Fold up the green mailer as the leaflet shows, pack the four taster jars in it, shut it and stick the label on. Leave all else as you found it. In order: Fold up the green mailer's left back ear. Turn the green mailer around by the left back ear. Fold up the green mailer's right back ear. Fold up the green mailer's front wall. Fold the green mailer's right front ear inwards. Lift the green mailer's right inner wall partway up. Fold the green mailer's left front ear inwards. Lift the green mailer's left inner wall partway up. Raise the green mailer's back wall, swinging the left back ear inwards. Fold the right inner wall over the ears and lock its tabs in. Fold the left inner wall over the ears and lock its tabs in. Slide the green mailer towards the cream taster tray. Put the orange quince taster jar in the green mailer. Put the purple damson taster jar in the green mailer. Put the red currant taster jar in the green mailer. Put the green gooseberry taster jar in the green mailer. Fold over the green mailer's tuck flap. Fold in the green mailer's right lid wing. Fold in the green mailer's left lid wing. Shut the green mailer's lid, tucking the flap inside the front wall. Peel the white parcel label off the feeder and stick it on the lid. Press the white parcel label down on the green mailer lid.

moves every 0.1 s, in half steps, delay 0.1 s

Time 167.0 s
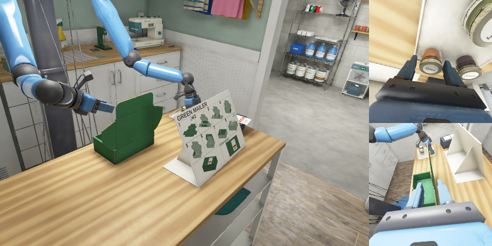C528 R439607467553549569578502438036e356590487 L532668573531594485544500590061e437596598

hold
L500490500
L499446497
L492402493
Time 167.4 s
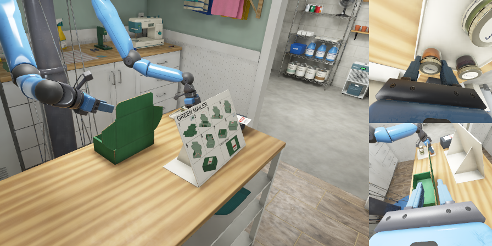C528 R439607467553549569578502438036e356590487 L531668573531594485544500590049e437596598

L460404473500504500500
L426432452500506500500
L407464436500508500500
R498498499 L398486429499510502500
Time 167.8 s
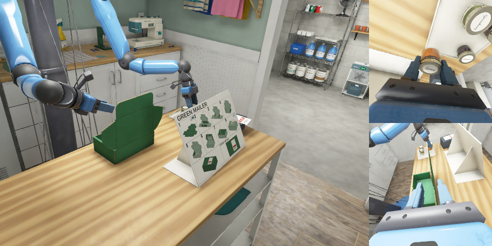C528 R439607467553549569578502438036e356590487 L523650567531594484546500589049e428600598

L396494428499510502500
L396496428500508500500
L395498430500508500500
L395496430499510502500
